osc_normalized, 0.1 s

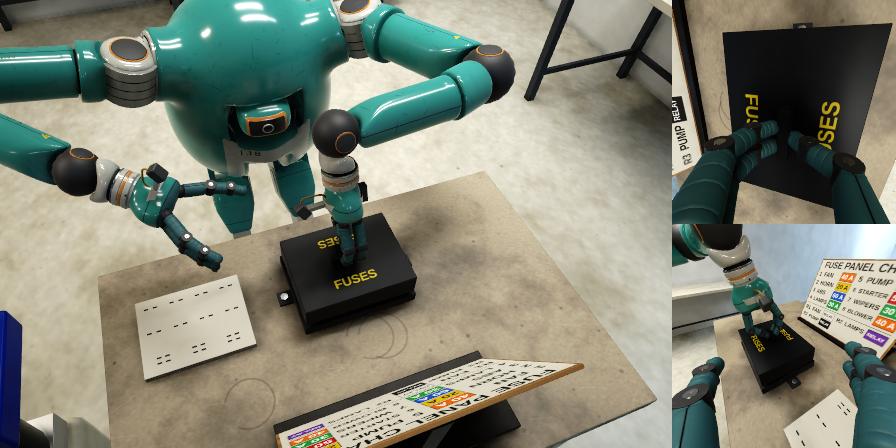R 434 -143 185, 47 82 -34, 87 -50 1, 126, tips 0 -75 145, 12 74 147, -12 74 147. L 495 49 95, 26 2 -97, -97 2 -26, 8, tips 0 12 145, 12 -13 146, -12 -13 147. Base. Camera 948 -156 814, -57 23 -79, 35 94 1

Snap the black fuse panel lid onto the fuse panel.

[0.000, 0.000, 0.000, 0.000, 0.000, 0.000, -1.00, 0.000, 0.000, 0.000, 0.000, 0.000, 0.000, 0.000, 0.000, 0.000, 0.000, 0.000, -0.024, 0.000, 0.000, 0.000, 1.00, 0.000, 0.000, 0.000, 0.000, 0.000, 0.000, 0.000, 0.000, 0.000, 0.000, 0.000, 0.000]
